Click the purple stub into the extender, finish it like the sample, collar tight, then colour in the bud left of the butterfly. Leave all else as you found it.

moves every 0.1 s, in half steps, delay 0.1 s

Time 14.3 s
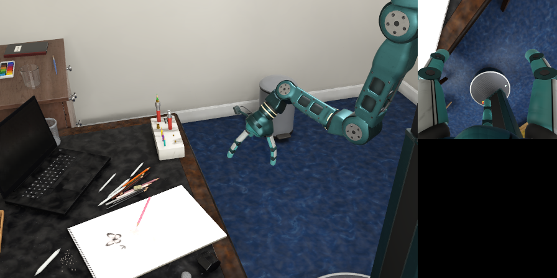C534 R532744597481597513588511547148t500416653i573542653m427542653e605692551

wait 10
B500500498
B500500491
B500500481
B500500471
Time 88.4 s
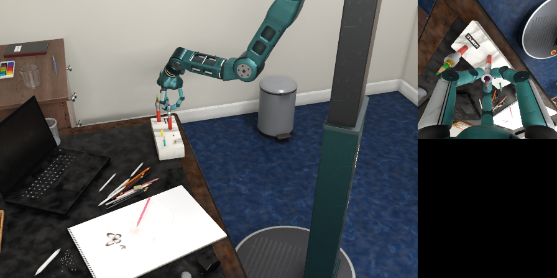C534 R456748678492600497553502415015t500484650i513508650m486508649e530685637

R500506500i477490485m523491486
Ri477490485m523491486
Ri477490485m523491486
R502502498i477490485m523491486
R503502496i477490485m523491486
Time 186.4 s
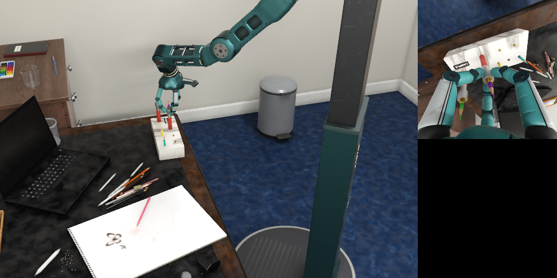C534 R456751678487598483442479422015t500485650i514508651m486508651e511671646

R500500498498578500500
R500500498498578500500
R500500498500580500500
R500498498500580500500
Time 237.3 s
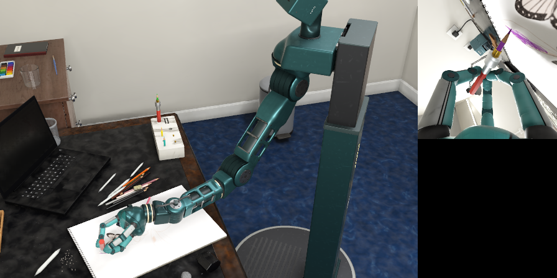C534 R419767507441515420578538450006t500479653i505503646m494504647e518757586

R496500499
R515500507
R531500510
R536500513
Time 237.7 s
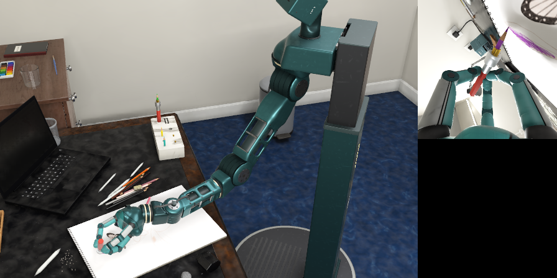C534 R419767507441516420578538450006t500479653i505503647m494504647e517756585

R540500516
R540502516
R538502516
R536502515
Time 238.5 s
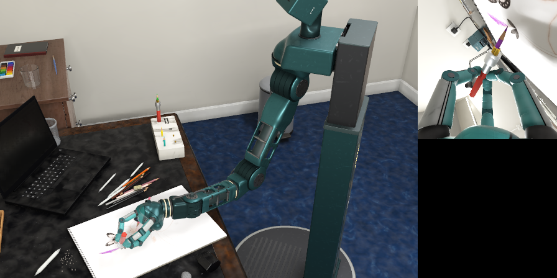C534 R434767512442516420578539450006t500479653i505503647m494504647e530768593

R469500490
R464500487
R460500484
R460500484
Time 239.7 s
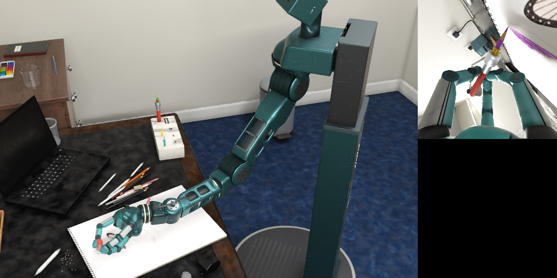C534 R418767507441515420578538450006t500479653i505503647m494504647e516755585

R532500512
R534502513
R536502513
R536500515
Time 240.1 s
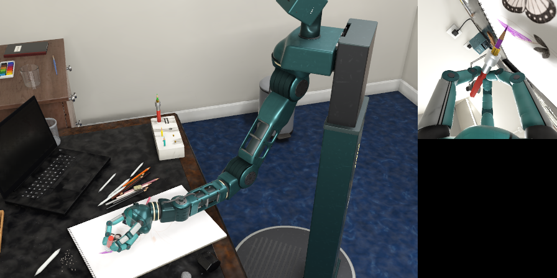C534 R426767510442516420578539450006t500479653i505503647m494504647e523762588

R532500514
R528502512
R525502509
R521500508
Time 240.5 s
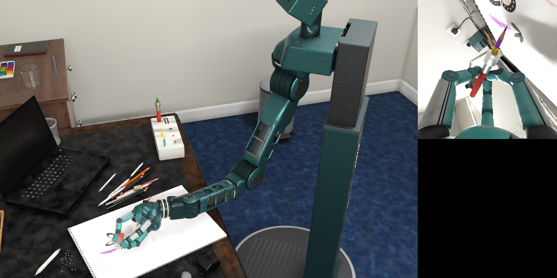C534 R432767512441516420578539450006t500479653i505503647m494504647e529767592

R511500504
hold
hold
R490500498
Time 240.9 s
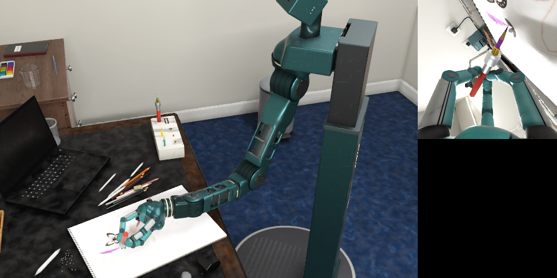C534 R434767513442515420578539450006t500479653i505503647m494504647e531768594

R483500495
R475502491
R472502488
R468500488
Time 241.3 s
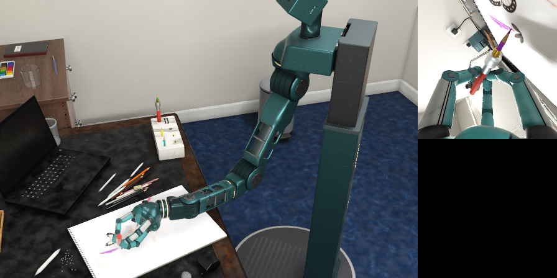C534 R430767512441516420578538450006t500479653i505503646m494504647e529766592

R466500487
R464498487
R464500487
R468500488
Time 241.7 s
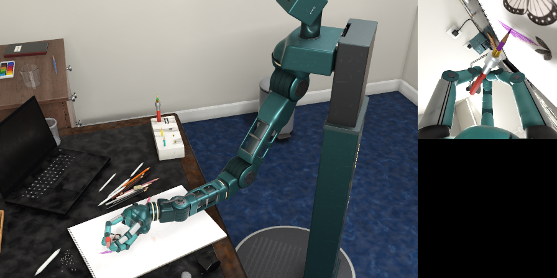C534 R424767509442516420578538450006t500479653i505503646m494504647e522761588

R470500488
R473500491
R481500494
R496500499
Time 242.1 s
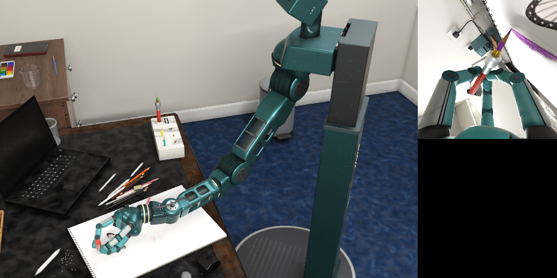C534 R417767506442515420578538450006t500479653i505503646m494504647e516755584

R513500505
R525500509
R530500512
R534502513
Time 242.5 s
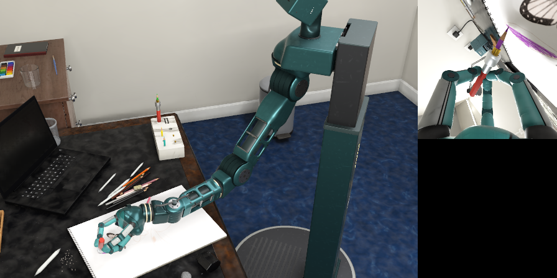C534 R420767508441516420578538450006t500479653i505503647m494504647e518757585

R536502513
R536500515
R536500515
R534502515
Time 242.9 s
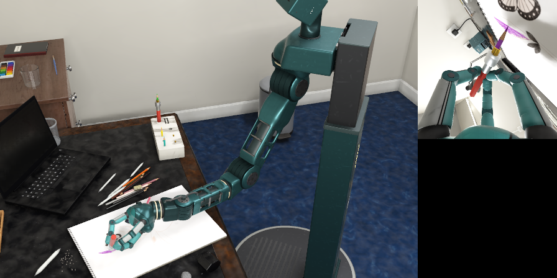C534 R428767511441516420578539450006t500479653i505503647m494504647e525763590

R530500512
R525500509
R519500508
R504502503
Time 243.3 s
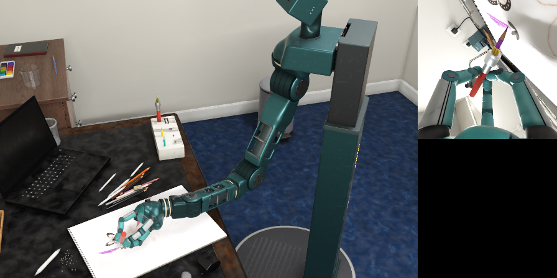C534 R433767513441516420578539450006t500479653i505503647m494504647e530768593

R487502495
R473500491
R470500488
R466500487
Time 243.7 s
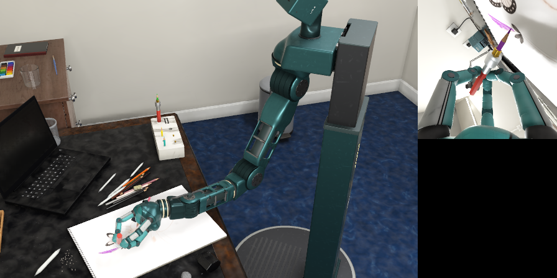C534 R430767512441516420578538450006t500479653i505503646m494504647e529767592

R464500487
R464500487
R464500487
R466500487
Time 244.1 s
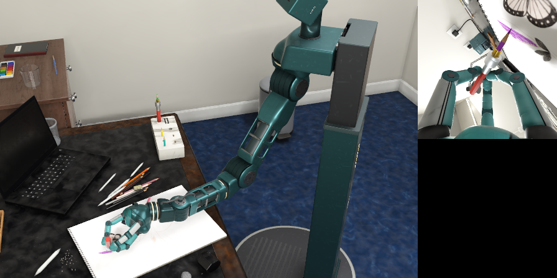C534 R423767509441515420578538450006t500479653i505503646m494504647e522761588

R470500488
R474500489
R479500492
R496500499
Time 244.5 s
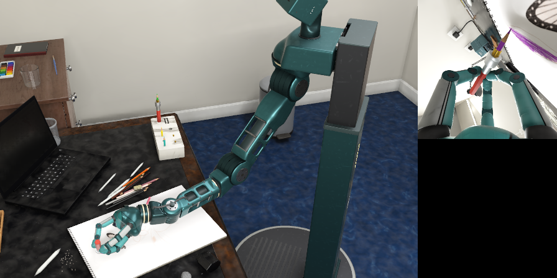C534 R417767506442515420578538450006t500479653i505503646m494504647e516755584

R513500507
R526500511
R530500512
R534502513
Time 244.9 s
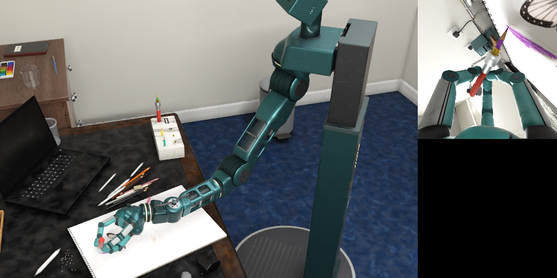C534 R420767508441516420578538450006t500479653i505503647m494504647e518757586

R536502513
R538500514
R538500516
R534500515
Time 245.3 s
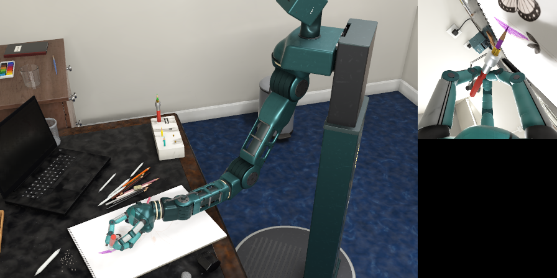C534 R428767511442516420578539450006t500479653i505503647m494504647e525763590

R530502512
R526502511
R521500508
R504500501
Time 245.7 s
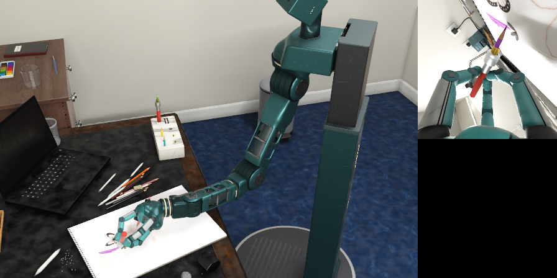C534 R434767514441516420578539450006t500479653i505503647m494504647e531768594

R485500495
R473500491
R470500488
R466500487
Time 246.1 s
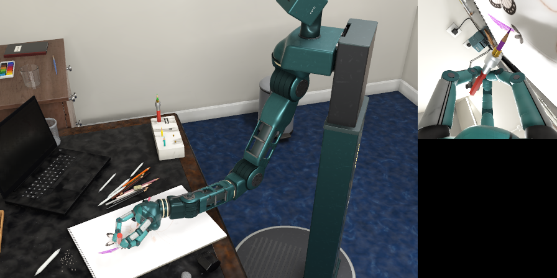C534 R431767512441516420578538450006t500479653i505503646m494504647e529767593

R462500486
R462500486
R462500486
R464500487
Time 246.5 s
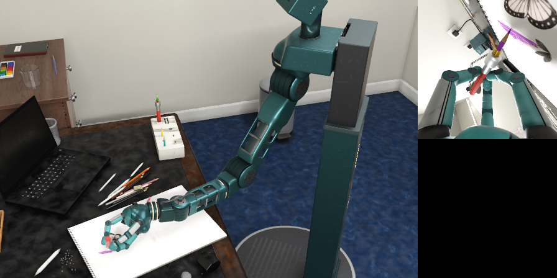C534 R423767509441515420578538450006t500479653i505503646m494504647e522761588

R468500488
R474500489
R479500492
R487500495
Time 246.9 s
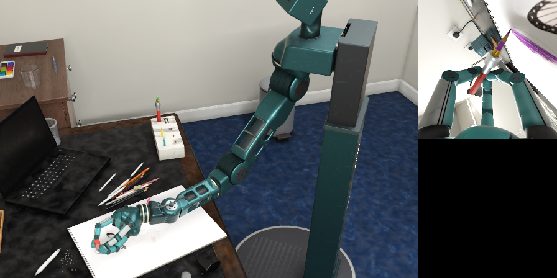C534 R416767507442515420578538450006t500479653i505503646m494504647e515754584

hold
hold
hold
R509502504
R519502508
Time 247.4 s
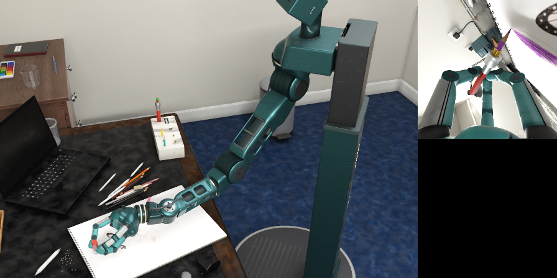C534 R415767506441516420578538450006t500479653i505503646m494504647e514752583

R526500511
R530500512
R534502513
R536502513
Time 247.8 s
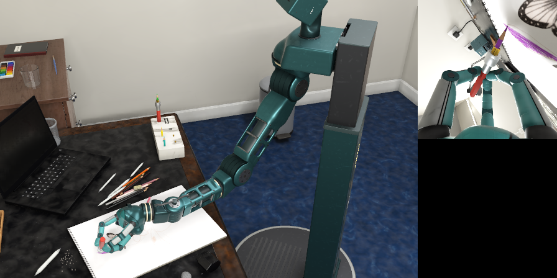C534 R419767508441516420578539450006t500479653i505503647m494504647e519758587

R538502514
R538502516
R534500515
R530500512
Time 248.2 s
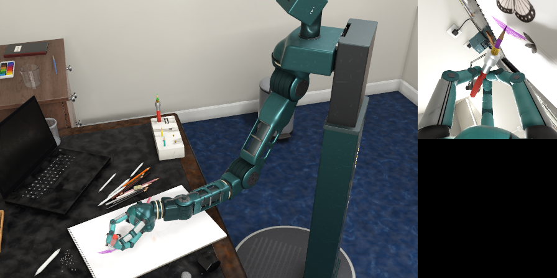C534 R428767511442516420578539450006t500479653i505503647m494504647e526765591

R526502511
R521502508
R504502501
R487500495
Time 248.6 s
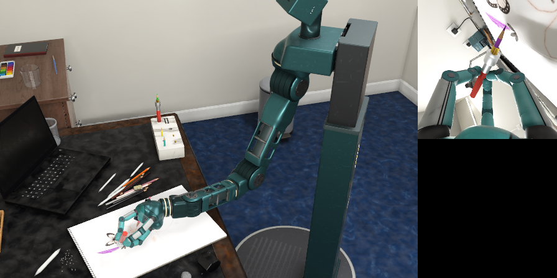C534 R434767514441516420578539450006t500479653i505503647m494504647e531768594

R475500491
R470500488
R466500487
R462500486
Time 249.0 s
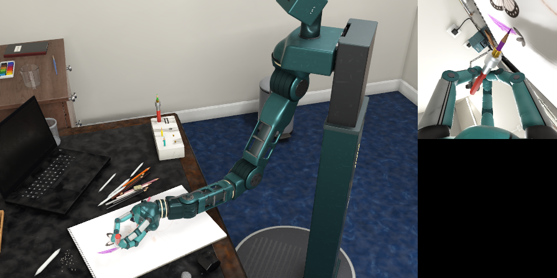C534 R429767512442516420578538450006t500479653i505503646m494504647e527766592

R462500486
R462500486
R466500487
R470500488
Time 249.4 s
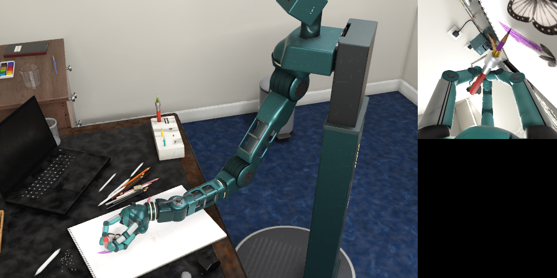C534 R421767509441515420578538450006t500479653i505503646m494504647e520759587

R474500489
R479500492
R494500499
R511500506
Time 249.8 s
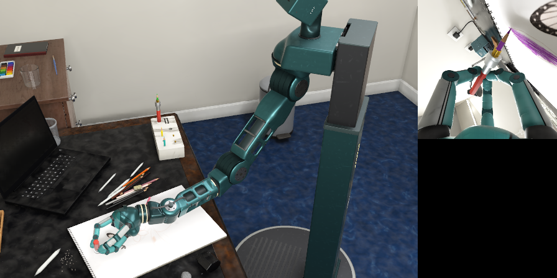C534 R416767507442515420578538450006t500479653i505503646m494504647e514753584

R524500511
R532502512
R536502513
R536500513
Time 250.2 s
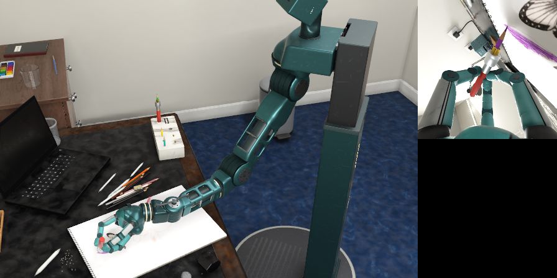C534 R420767509441516420578539450006t500479653i505503646m494504647e519758587

R538502514
R538502514
R534500515
R530500514
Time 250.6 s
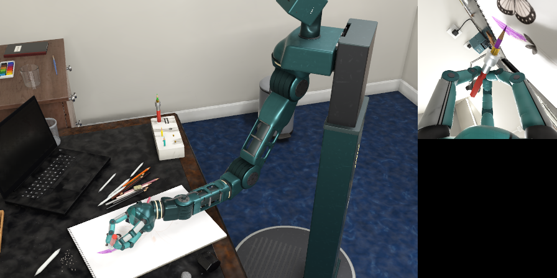C534 R428767511441516420578539450006t500479653i505503646m494504647e526764591

R526502511
R519502508
R504500501
R489500494
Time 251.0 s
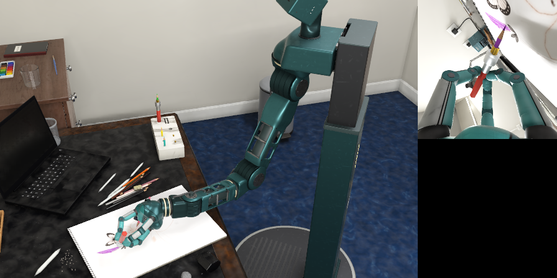C534 R433767514441516420578539450006t500479653i505503647m494504647e531768594

R475500491
R469500490
R468500488
R466500487
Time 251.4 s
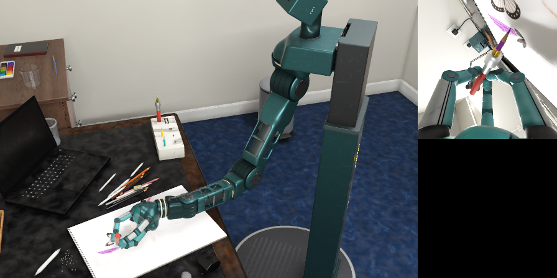C534 R429767512442516420578538450006t500479653i505503646m494504647e527766592

R464500487
R466500487
R468500488
R470500488
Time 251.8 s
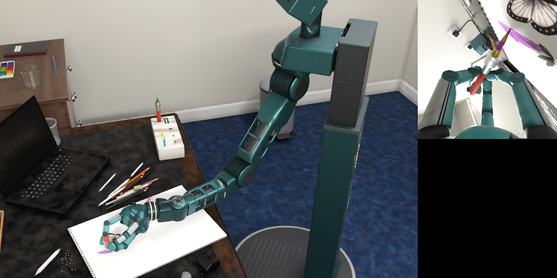C534 R422767509441515420578538450006t500479653i505503646m494504647e521760588

R473500491
R481500494
R498500500
R515500507
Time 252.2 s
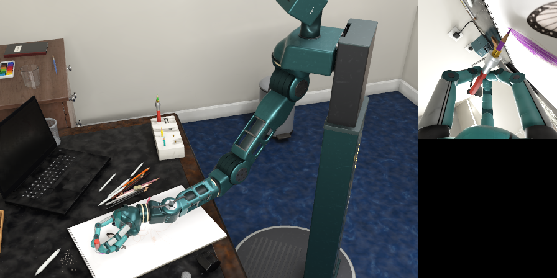C534 R416767507442515420578538450006t500479653i505503646m494504647e515754585

R528500512
R536500513
R540502514
R540502516
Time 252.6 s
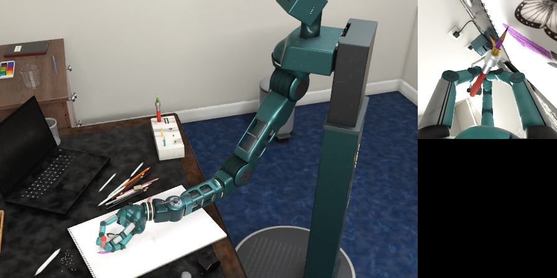C534 R421767509441516420578539450006t500479653i505503646m494504647e520759588

R538500516
R536500513
R530502512
R524502511
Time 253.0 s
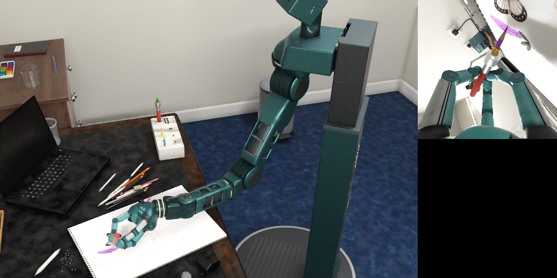C534 R428767512442516420578539450006t500479653i505503646m494504647e528766592

R513500507
hold
hold
R491502496
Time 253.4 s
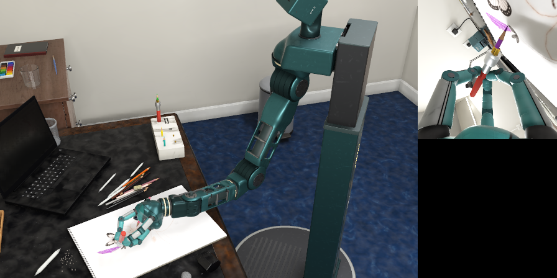C534 R433767514441516420578539450006t500479653i505503646m494504647e530768594

R481500492
R473500491
R468500488
R466500487
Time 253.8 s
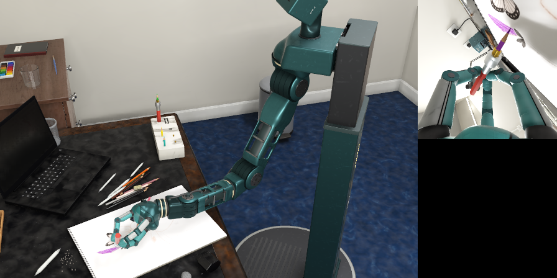C534 R429767513442516420578538450006t500479653i505503646m494504647e527766592

R464500487
R466500487
R468500488
R472500488
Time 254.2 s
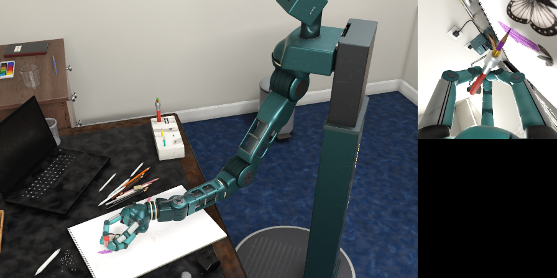C534 R422767510441515420578538450006t500479653i505503646m494504647e521760588

R479500492
R498500500
R515500507
R528502512
